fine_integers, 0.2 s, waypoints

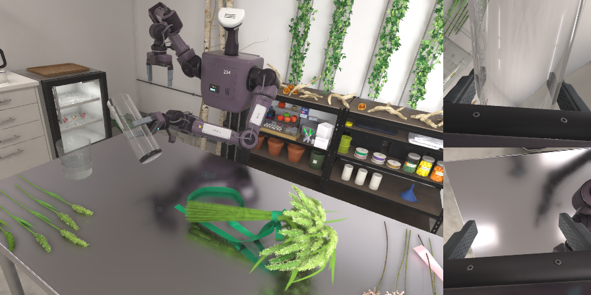R 392 -172 324, 0 0 -100, 0 100 0, 110. L 679 -49 206, 99 -17 -1, 12 63 77, 90. Camera 1364 739 658, -78 -45 -45, -53 85 8
39224,-17221,32424,11,-31390,-7,11000,67927,-4920,20571,8077,13941,5502,9044

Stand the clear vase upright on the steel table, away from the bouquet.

39182,-17226,32430,11,-31395,-4,11000,65105,-4561,19776,7044,14297,4173,8049
